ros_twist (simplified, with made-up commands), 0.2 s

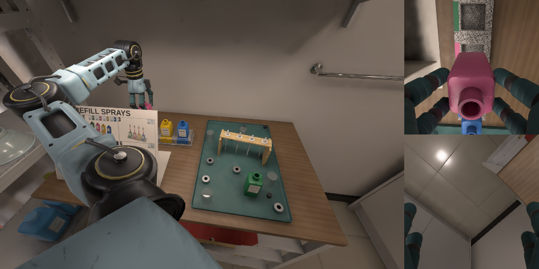R 536 -188 309, 0 0 -100, 0 100 0, 112, tips 19 -66 131, 19 66 131, -19 66 131, -19 -66 131. L 225 683 189, 0 -1 -100, 65 76 -1, 43, tips 19 29 131, 19 -30 131, -19 -29 131, -19 30 131. Base. Head 55 43. Camera 100 70 562, 42 60 -68, 82 -58 0

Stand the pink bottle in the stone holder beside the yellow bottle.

right_twist: {linear: {x: 0.000, y: 0.000, z: 0.000}, angular: {x: 0.00, y: 0.00, z: 0.00}}
right_gripper: {position: 0.112}
right_thumb: {thumb_x: 0.000, thumb_y: 0.000, thumb_z: 0.000}
right_index: {index_x: 0.000, index_y: 0.000, index_z: 0.000}
right_middle: {middle_x: 0.000, middle_y: 0.000, middle_z: 0.000}
right_ring: {ring_x: 0.000, ring_y: 0.000, ring_z: 0.000}
left_twist: {linear: {x: 0.000, y: 0.004, z: -0.130}, angular: {x: 0.00, y: 0.00, z: 0.00}}
left_gripper: {position: 0.028}
left_thumb: {thumb_x: 0.000, thumb_y: 0.000, thumb_z: 0.000}
left_index: {index_x: 0.000, index_y: 0.000, index_z: 0.000}
left_middle: {middle_x: 0.000, middle_y: 0.000, middle_z: 0.000}
left_ring: {ring_x: 0.000, ring_y: 0.000, ring_z: 0.000}
cmd_vel: {linear: {x: 0.000, y: 0.000}, angular: {z: 0.00}}
head: {pan: 0.00, tilt: 0.00}
